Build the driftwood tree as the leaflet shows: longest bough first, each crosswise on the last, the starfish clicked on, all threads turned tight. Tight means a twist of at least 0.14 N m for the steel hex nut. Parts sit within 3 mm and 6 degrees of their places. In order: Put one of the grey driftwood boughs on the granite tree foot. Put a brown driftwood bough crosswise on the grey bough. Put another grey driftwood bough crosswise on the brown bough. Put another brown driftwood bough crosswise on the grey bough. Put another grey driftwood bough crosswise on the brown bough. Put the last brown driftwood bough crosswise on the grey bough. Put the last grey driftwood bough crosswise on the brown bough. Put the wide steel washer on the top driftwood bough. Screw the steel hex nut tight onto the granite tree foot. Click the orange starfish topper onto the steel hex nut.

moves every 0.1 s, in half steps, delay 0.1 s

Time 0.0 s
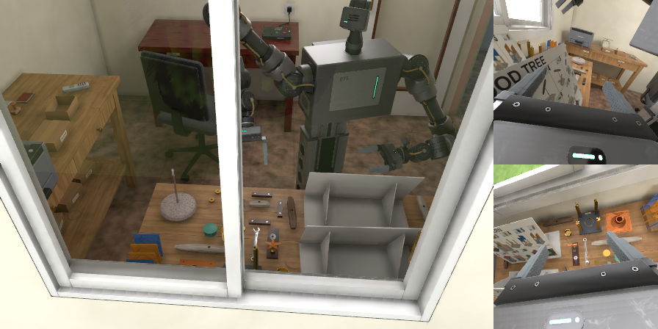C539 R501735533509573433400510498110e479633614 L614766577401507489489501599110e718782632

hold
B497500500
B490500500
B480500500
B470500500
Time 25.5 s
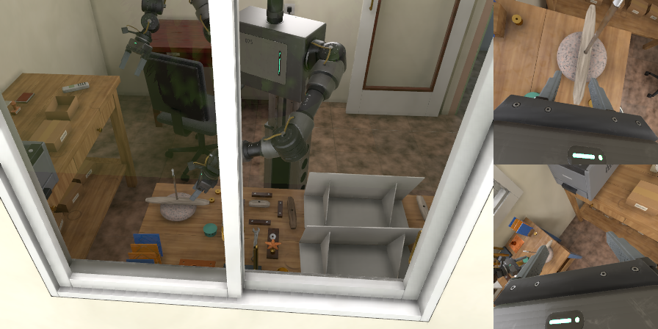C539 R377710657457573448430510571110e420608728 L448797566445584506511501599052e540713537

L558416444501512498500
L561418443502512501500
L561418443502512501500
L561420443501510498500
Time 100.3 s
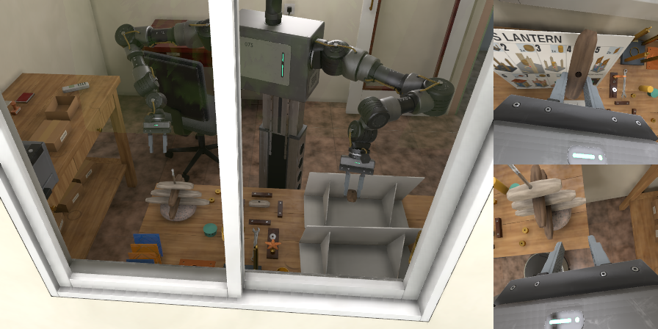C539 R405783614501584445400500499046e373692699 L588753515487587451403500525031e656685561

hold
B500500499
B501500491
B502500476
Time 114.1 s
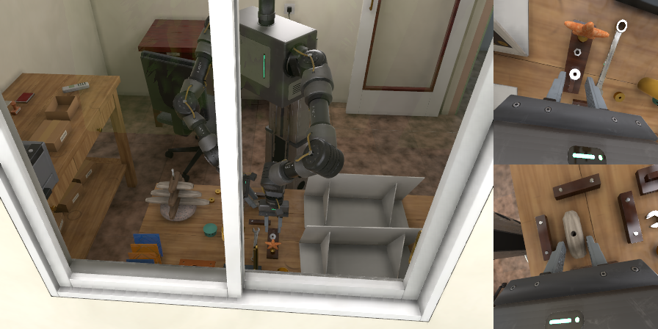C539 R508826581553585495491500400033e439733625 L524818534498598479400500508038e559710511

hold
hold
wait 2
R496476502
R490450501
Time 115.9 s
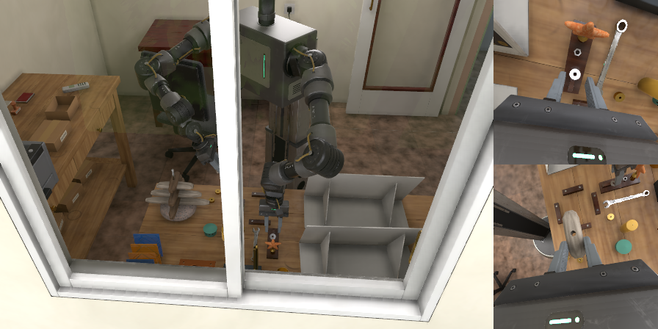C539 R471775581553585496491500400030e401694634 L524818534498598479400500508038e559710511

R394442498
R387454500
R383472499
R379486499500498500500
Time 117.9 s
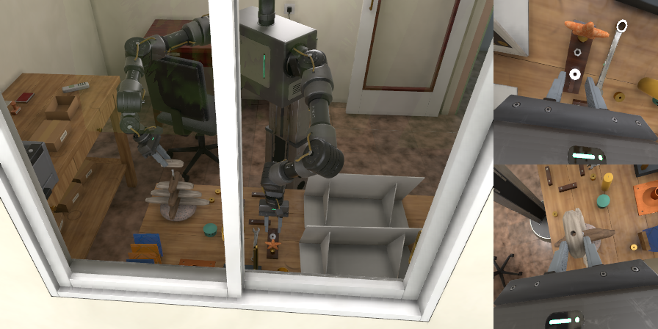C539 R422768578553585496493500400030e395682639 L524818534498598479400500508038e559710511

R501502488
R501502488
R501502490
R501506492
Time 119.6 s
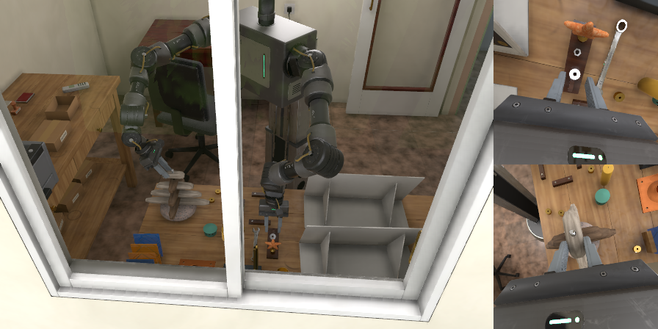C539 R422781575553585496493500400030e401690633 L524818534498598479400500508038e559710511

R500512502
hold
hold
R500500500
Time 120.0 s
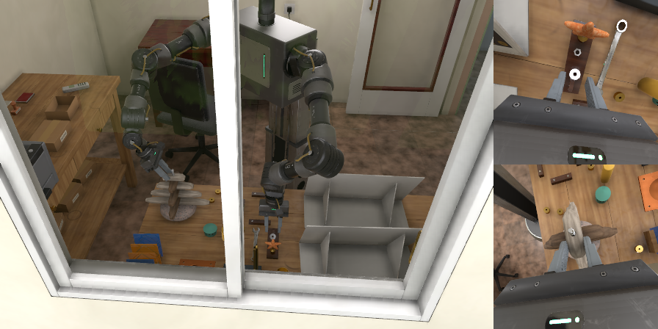C539 R422783575553585496493500400030e401691633 L524818534498598479400500508038e559710511

hold
hold
R500500500500498500522 L500514496
L501528494500500500497
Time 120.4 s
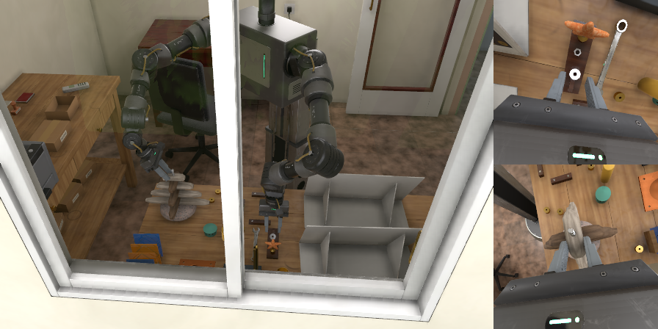C539 R422783575553585496493500400031e401691633 L524819534498598479400500508038e559710511

L501532494
L500524496
L500520496
L500518498
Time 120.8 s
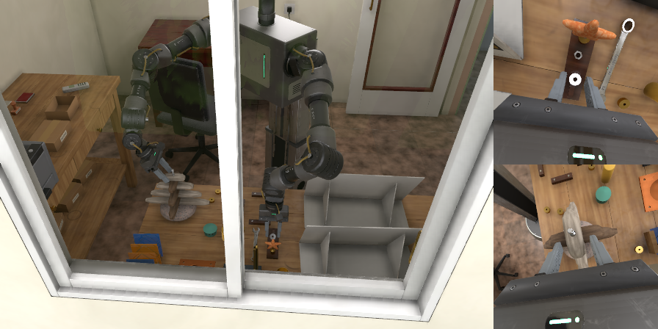C539 R422783575553585497494500400052e402691633 L525825532498598479400500508035e559713512

R500500502 L500512498
hold
hold
L500498500500500500495
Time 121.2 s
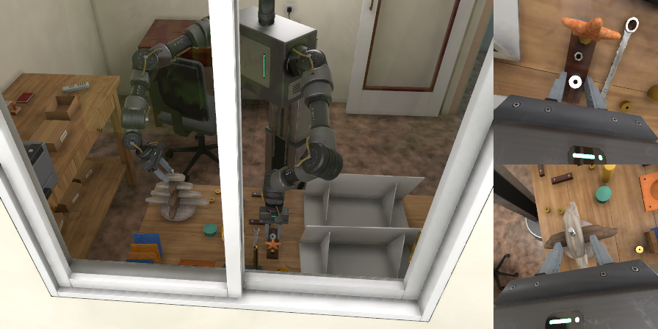C539 R422783575553585497494500400052e402691633 L525826532498598479400500508035e559714513

hold
L500500500500500500495
hold
L500500500500500500495
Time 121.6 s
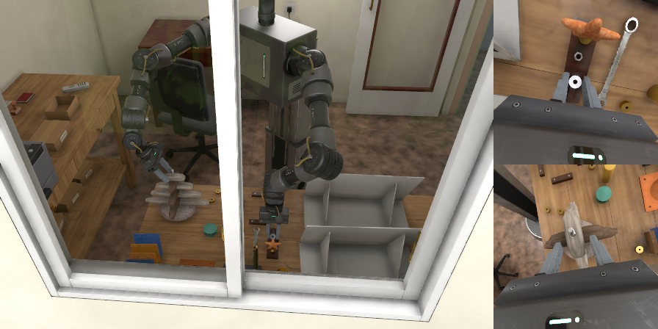C539 R422783575553585497494500400052e402691633 L525826532498598479400500508025e559714513

hold
L500500500500500500495
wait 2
R487478505 L496472502
R475456509500502500497 L488444503498502500500
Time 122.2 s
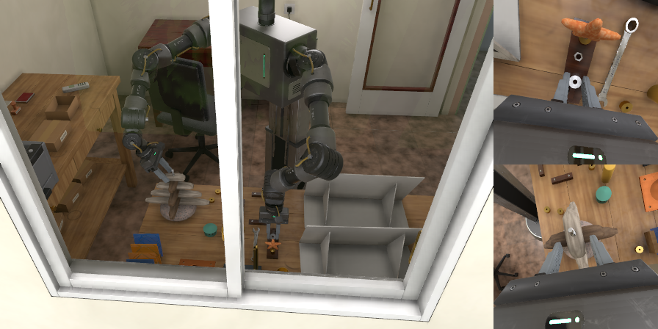C539 R422783575553585497494500400052e401690633 L525826532498598480400500508023e559713512

R468446517500512498500 L463422508496512504500e475458485
R473454523500522498500 L438414511491522507500e457456485
R479464528498532496500 L420412513489528507500e437458489
R483472528496538496495 L412412515489530507500e431456490
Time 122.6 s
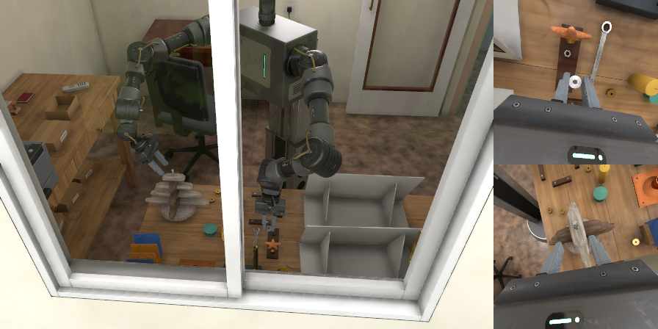C539 R417774578553585493486500401049e395685640 L518813533494597477401497515023e556707510

R489480529496540496500 L412414515489532509500e426454498
R491484529496540496497 L412414517489532509500
R493492531498538496500 L414418517491530509500
R490500537498538496495 L411418519491528509500
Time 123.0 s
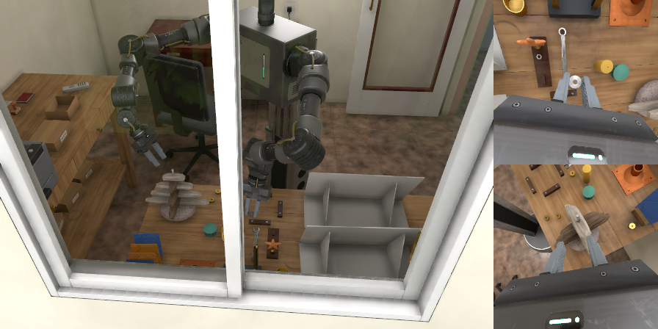C539 R414769584550583475458499409041e383688662 L499794537481594472408493539023e538695509

R485520547496538496500 L409424522491528509500
R482540558496540496495 L404426528489528509500
R482560558496540496500 L402432536489530509500e417450527
R485568547496538496495 L403438542489532509500
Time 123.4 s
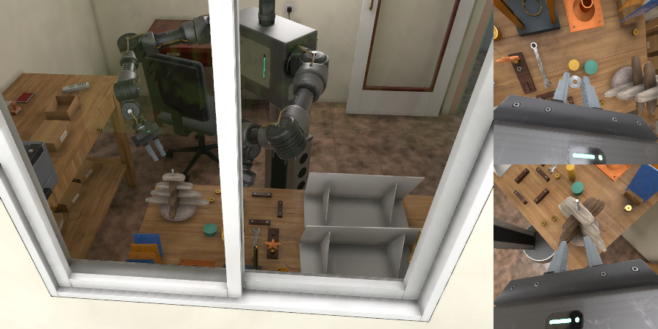C539 R411774593544581461435499424031e379696681 L481779541470591471418491556023e523686513

R490582533498538496500 L407450542487536511500
R492586519498538496495 L417462543487536511500
R495574508498530498500 L423474544489536513500
R496556502498522498500 L427480546489536513500
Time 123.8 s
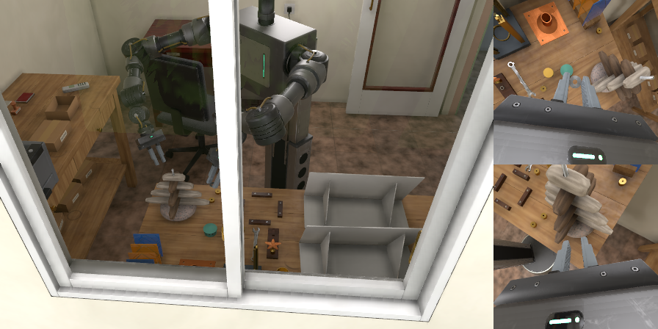C539 R409790600535579450418500443021e381708691 L463769550457586472434492575023e512682519

R498530500498512500500 L426488552489538513500e470510521
R500512500 L423492558489538513500e469514523
R500500500 L421494564489538513500e469522523
L420496568487536511500e467532525
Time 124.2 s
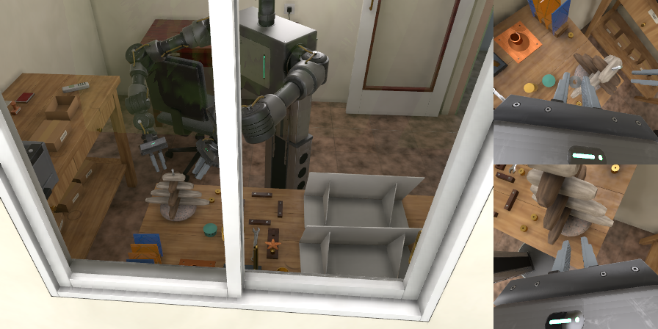C539 R409796600531579447414500449021e382712692 L450767559446581477453493588023e506683522

L422502566489536511500e475534523
L429506561491532511500
L449518543493524509500
L469522525495514506500
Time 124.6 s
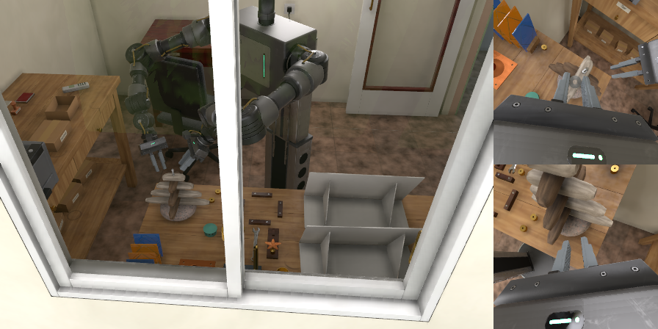C539 R409796600531579447414500449021e382711692 L433768573435574486478499598023e500691528

L489520511
L498510504500502502500
hold
hold
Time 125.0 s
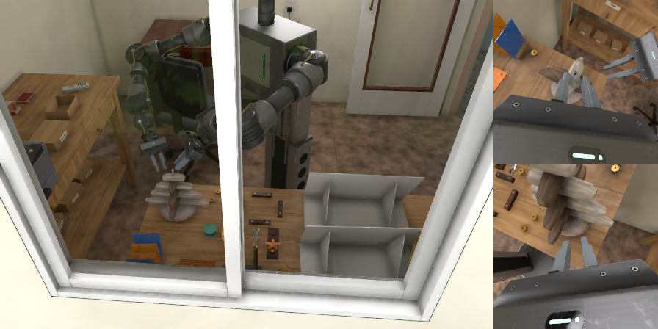C539 R409796600531579447414500449021e382711692 L430771576433573487482500598023e500694528

hold
L498500500
L494500499
L490500499
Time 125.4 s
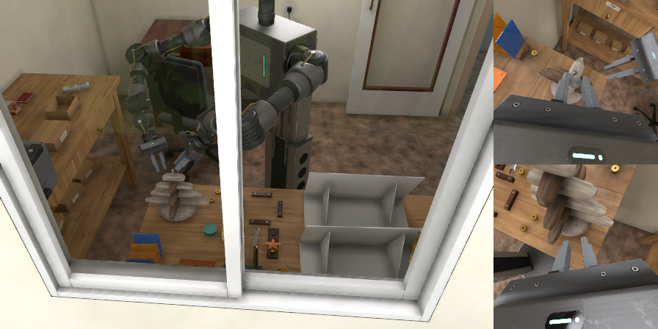C539 R409796600531579447414500449021e382711692 L430771575433573488482500598023e500694528

L490500497
L490500497
L490500497
L488502497
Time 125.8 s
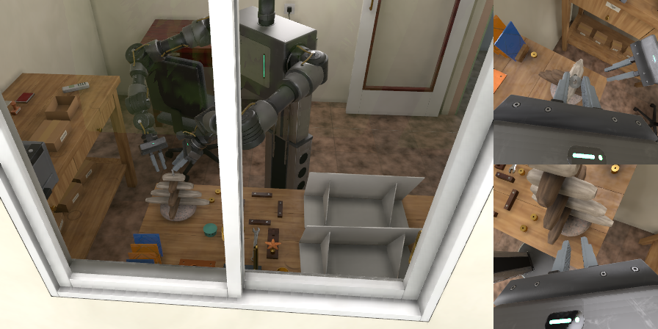C539 R409796600531579447414500449021e382711692 L428771575433573488482500598023e500694528

L488502497
L490502499
L490502499
L492504497
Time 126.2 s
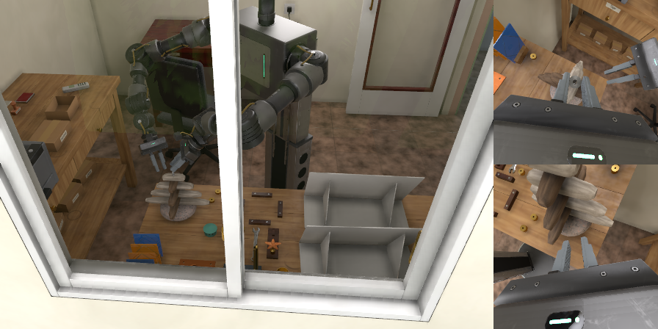C539 R409796600531579447414500449021e382711692 L425771575433573488482500598023e499694529

L496508498
L500510500500502500500
L500512500
L500512500
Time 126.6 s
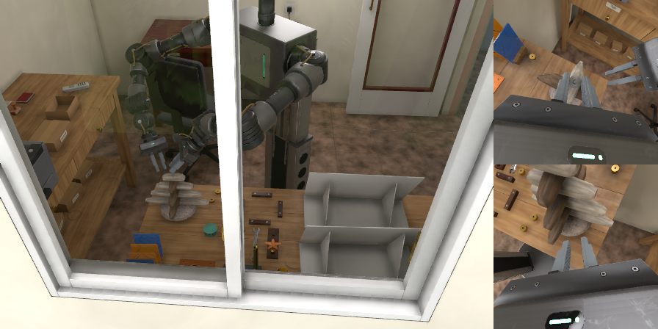C539 R409796600531579447414500449021e382711692 L425773574433573488483500598023e500696529

L502512500
L502510500
L500510500
L500512500
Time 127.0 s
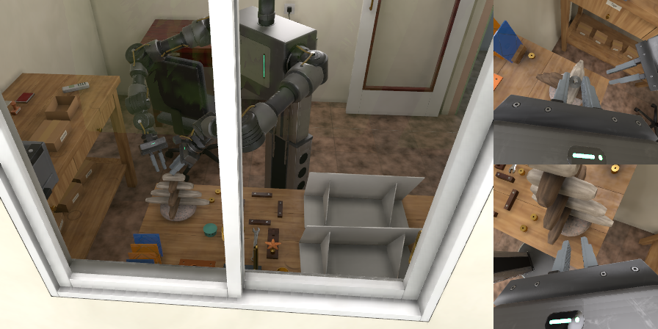C539 R409796600531579447414500449021e382711692 L425775574433573488483500598023e500697529

L500512500
L500510500
L500510500
L500508500
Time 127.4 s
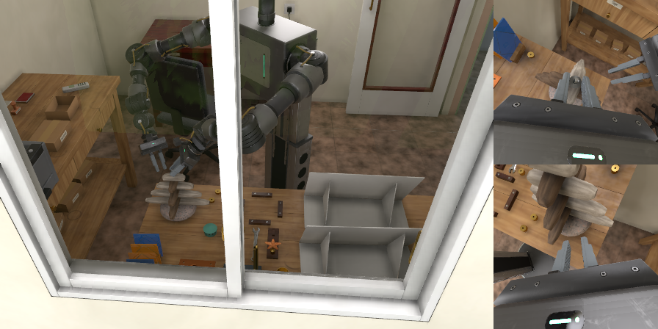C539 R409796600531579447414500449021e382711692 L425778574433573488483500598023e500699529

hold
L502502500
hold
hold
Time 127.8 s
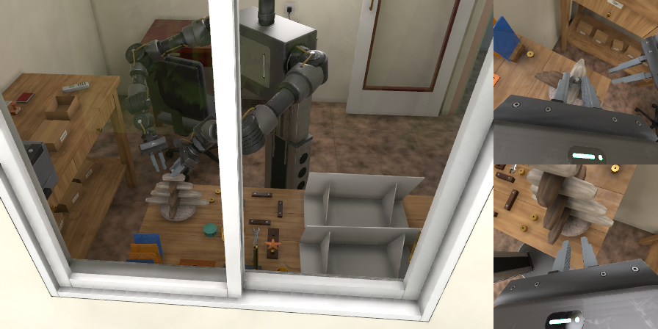C539 R409796600531579447414500449021e382711692 L425779574433573488483500598023e500700529

L500500500500500500513
hold
hold
L500498500
L504496500
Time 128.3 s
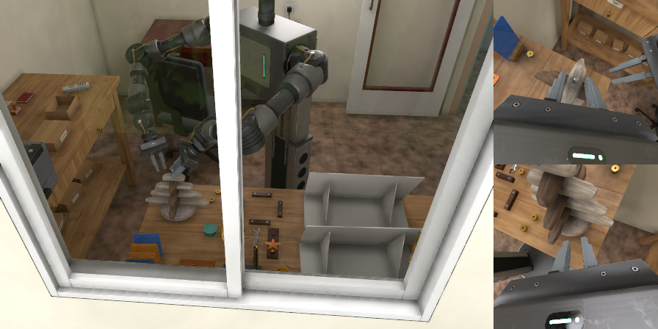C539 R409796600531579447414500449021e382711692 L425779574433573488483500598036e500700529

L520482500
L540466500500498498500
L557462492506488497500e512472485
L566470483511478495500e507470487
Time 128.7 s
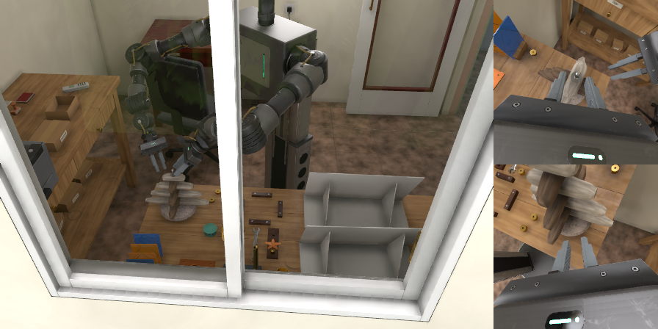C539 R409796600531579447414500449021e382711692 L432773574434574487480499598036e502696527

L570484469513470493500e509476489
L568496463515466492500
L569502459515462490500
L569504459515462490497
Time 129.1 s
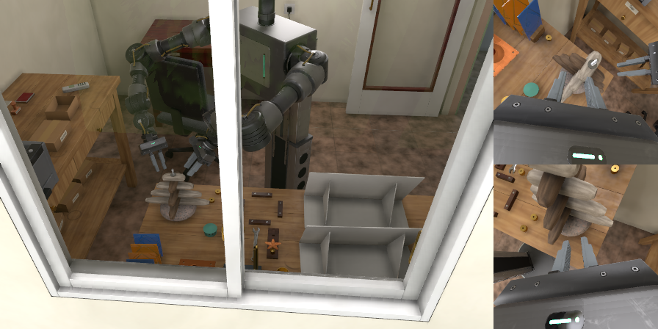C539 R409796600531579447414500449021e382711692 L444771568440578482462492592036e504693525

L567502461515462490497
L567504461517462490497e515476488
L567506461517462490500e511458487
L564508463515464490500e511458487
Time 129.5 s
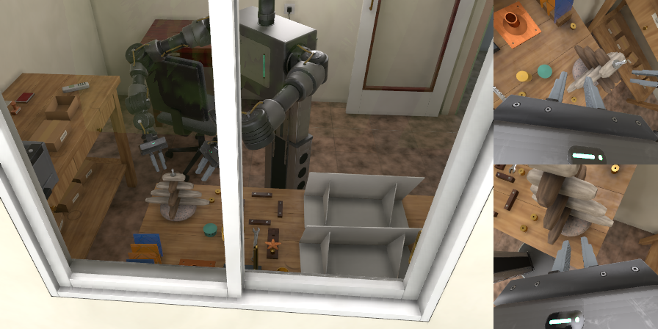C539 R409796600531579447414500449021e382711692 L457772560450584477440485578033e507689522

L562510465515464490500e520472486
L562514467515464490500
L562518467515464492500
L564522465515464492500
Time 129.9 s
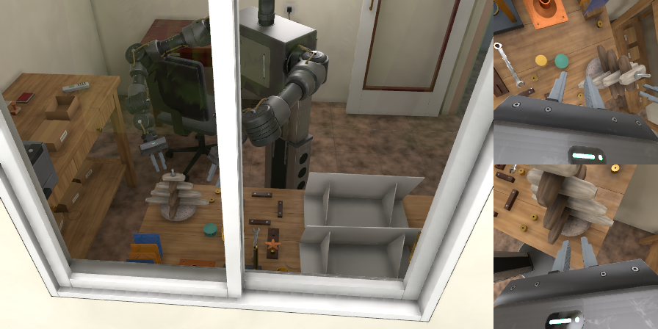C539 R409796600531579447414500449021e382712692 L469774554461589475422482559033e511684519

L570528463517464490500
L575534460517464490497
L577540458517464492500
L579548458515464492500e585522473
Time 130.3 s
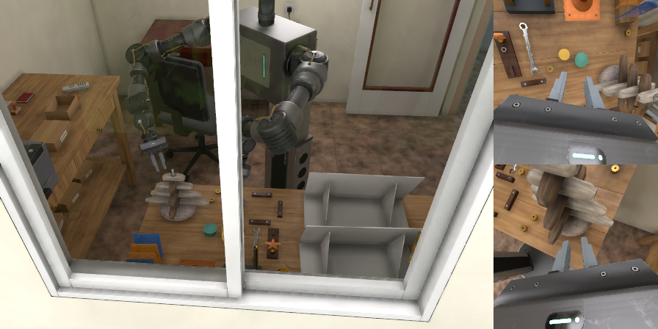C539 R409796600531579447414500449021e382711692 L485781545474594478407483533030e528688511

L579552460515464492500
L577556460515464492500
L577560460517464490500
L573562462517464492500
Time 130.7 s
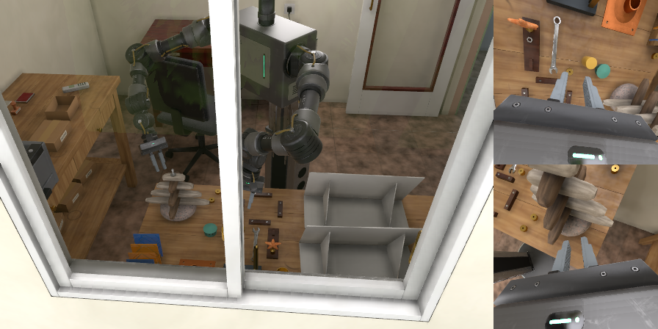C539 R409796600531579447414500449021e382711692 L498791538484597482402486510030e541692508

L570560463517464492500
L570560465515464492500
L566558465515466492500
L562556468515468494500
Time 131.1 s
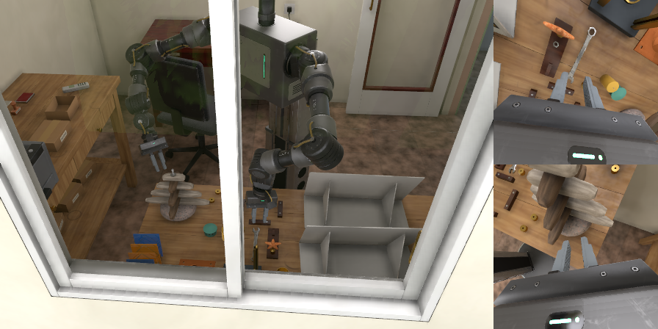C539 R409796600531579447414500449021e382711692 L512803530494599490402492484030e557698508

L557556472513470493500e538518506
L549554477511474493497
L534552484509482495497
L519546490506490499500
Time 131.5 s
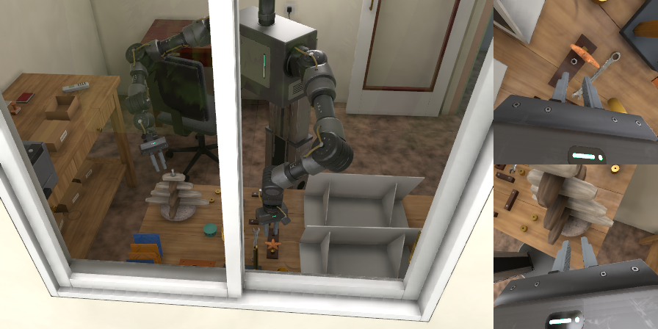C539 R409796600531579447414500449021e382711692 L524815525500600499407500464027e566703509

L509528495502496500500
hold
hold
hold
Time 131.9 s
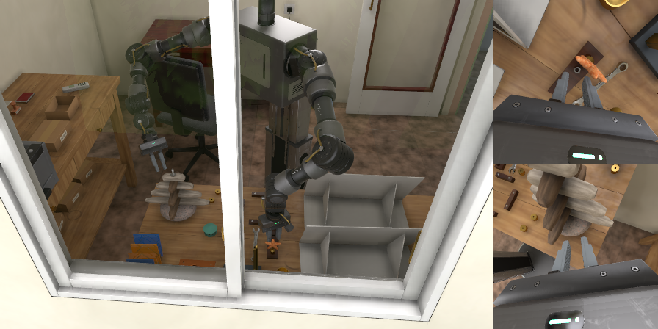C539 R409796600531579447414500449021e382711692 L525819524500600500407500462027e566705510

hold
hold
L500512498500500500497
L498524496
L498532498
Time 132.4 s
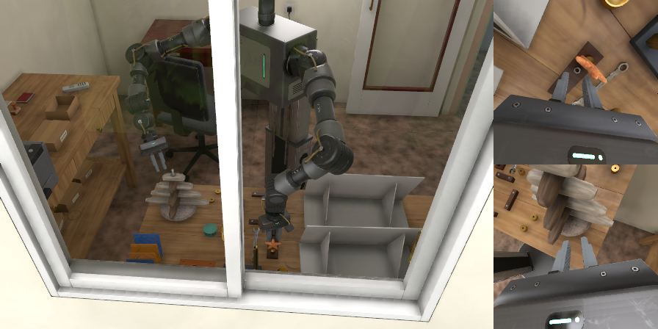C539 R409796600531579447414500449021e382711692 L525821523500600500407500462027e565706510

L498528498
L500524498500500500497
L500520498
L500514500
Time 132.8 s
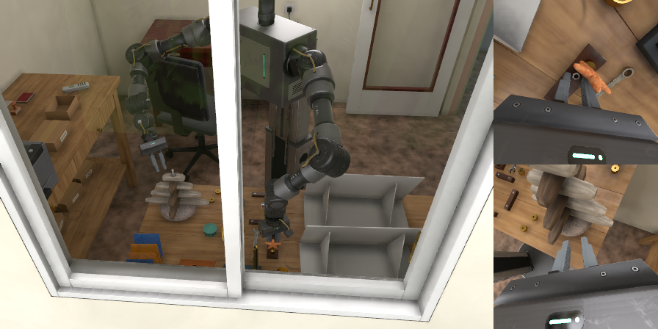C539 R409796600531579447414500449021e382711692 L524826523500600500407500462021e564710511

hold
hold
L500498500500500500494
hold
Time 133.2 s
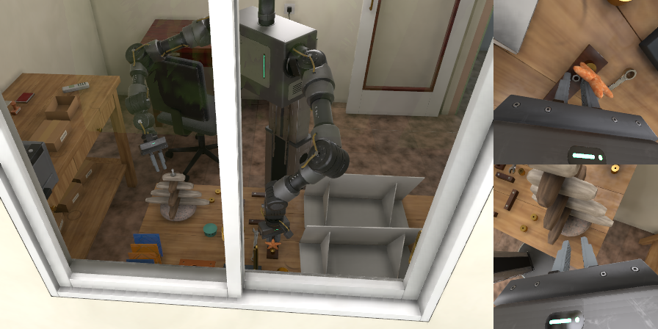C539 R409796600531579447414500449021e382711692 L524827523500600500407500463015e563710511

L500500500500500500495
hold
L500500500500500500496
hold
L500500500500500500496
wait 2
R507516489496498498495 L496476504
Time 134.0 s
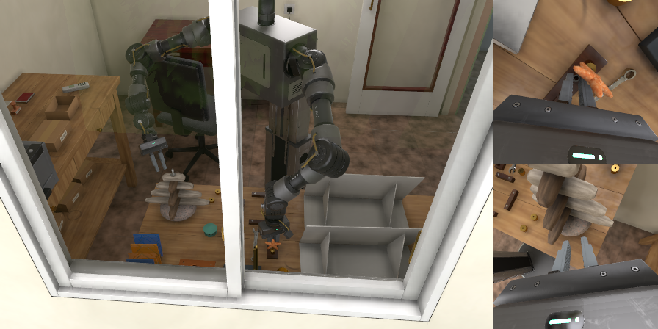C539 R409796600531579447414500449021e382711692 L524827523500600500407500463012e563710511

R513534475492496495500 L491450505
R520548466489494493495 L475432511497494506500e505460489
R518550464489494493495 L462434518497490510500
R520550466489496493496 L445434524495486513500
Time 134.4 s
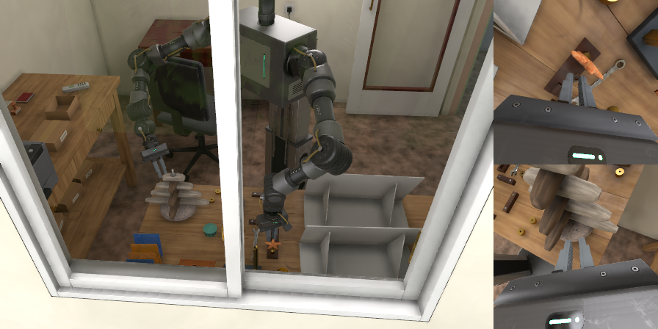C539 R412804594536574443416500446011e385718687 L520816525496600499409496459012e565704509

R520548466492496495497 L434430529494486515500
R519544470494498497497 L424426534494484519500
R517540472 L422424536494484519500
R514536479500502500497 L419422538494482519500e452474493
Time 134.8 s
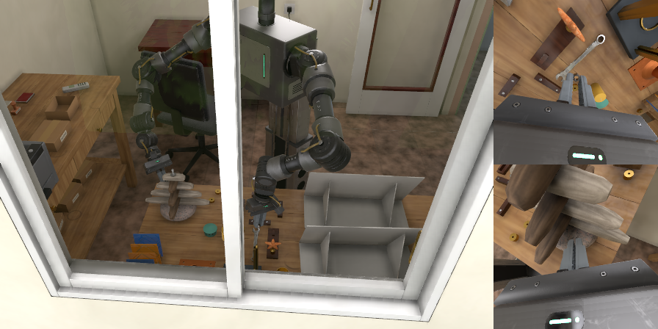C539 R416813588540571441417500444002e390726680 L506802531485599493415483450012e562700508

R512526483 L420420536494484519500e440468496
R509522487 L417422537494484519500
R507516489 L416424537494484517500
R505514492 L413428539494484517500
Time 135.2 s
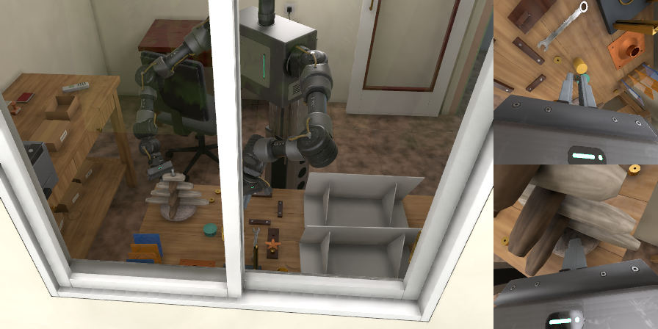C539 R418818584539571441417501445000e393729676 L490786539473595487424471442012e549694507

R500508496 L411432541492484519500
R498508500 L409438542492482519500
L407444544494480517500
R498510500 L405452544501478508500e366442550
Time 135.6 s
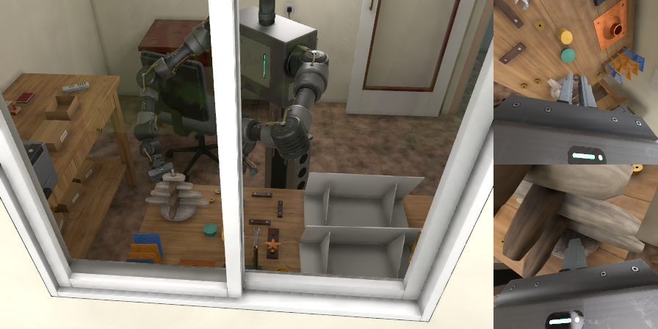C539 R418818584539570441417500445000e394730675 L475775546464591480434460436012e532689510

L407462544508478497500e371424558
Re502500496 L409472544514476485500
L412480549518474480500e402450566
L410488551520474478500e410462571
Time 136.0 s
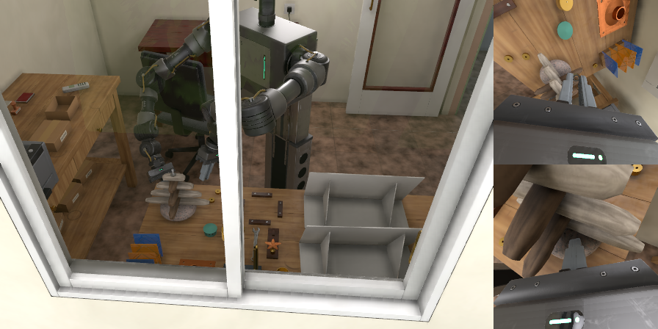C539 R418818584540570441417500445000e394730675 L454767557473594480445468423012e503675525

R500510500 L412498551522476478500e418484572
L406498550520476478500e426500570
L404502554520476480500e425512578
L406508554518478482500e426518587
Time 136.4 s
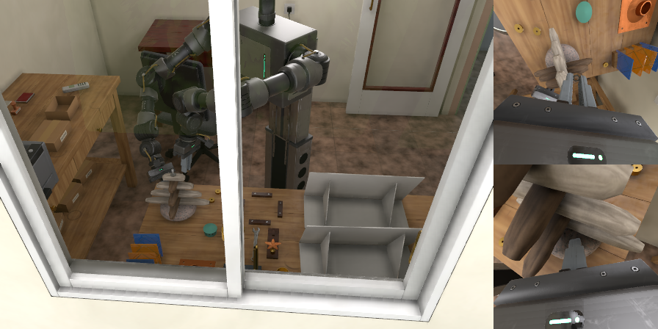C539 R418818584539570441417500445000e394730675 L437767568490599491456488411012e487674540

L412508549518480484500
L436520533513486487500
L462528518507490493500
L483524504
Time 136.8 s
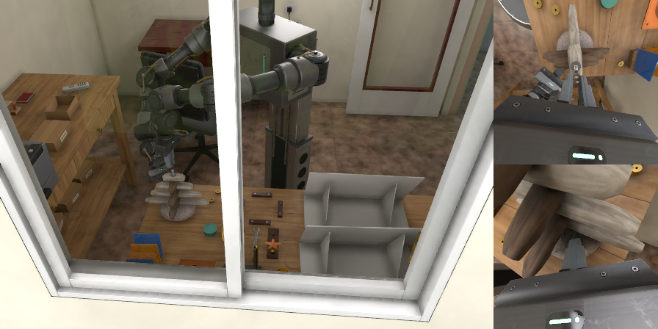C539 R418818584540570441417500445000e394730675 L423770576500600500465500406012e476679555

hold
hold
hold
hold
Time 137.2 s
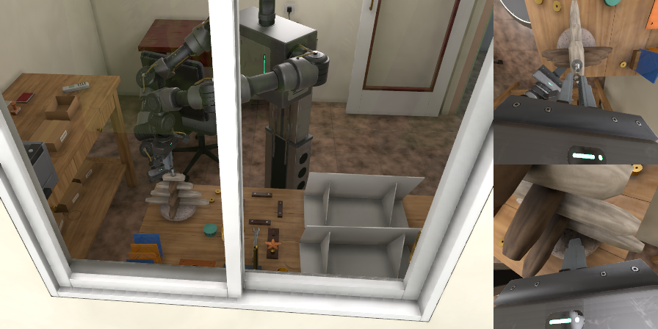C539 R418818584539570441417500445000e394730675 L423771576500600499466499406012e476680556

hold
hold
L498502496
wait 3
L500500498
L504502496
L509502495
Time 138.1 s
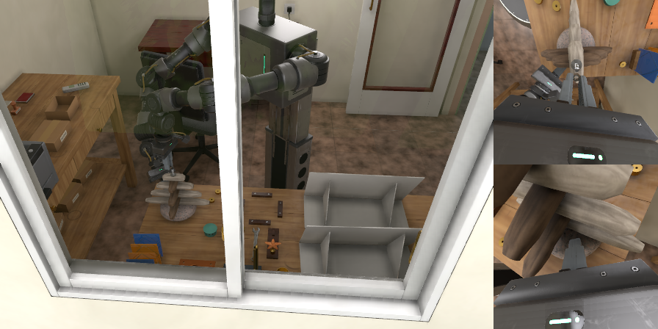C539 R418818584539570441417500445000e394730675 L423771575500600499466499406012e476680556

L511504495
L508506497
L504510498
L502512498
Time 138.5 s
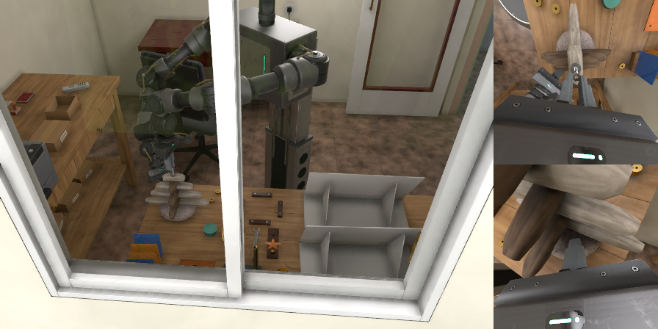C539 R418818584539570441417500445000e394730675 L425772575500600499466499406012e477680554

L500512498
L498512498
L498514498
L500514498
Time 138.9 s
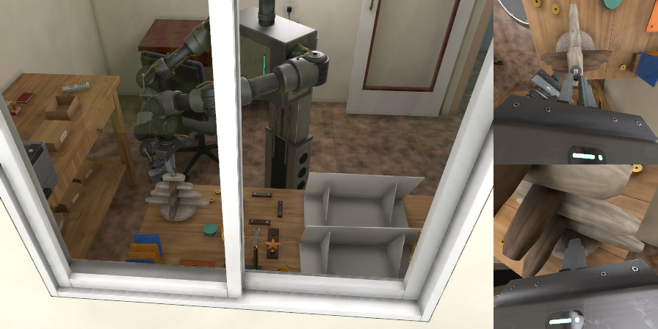C539 R418818584539570441417500445000e394730675 L425774575500600499466499406012e477682554

L500512498
L498512500
L498512500
L498512498
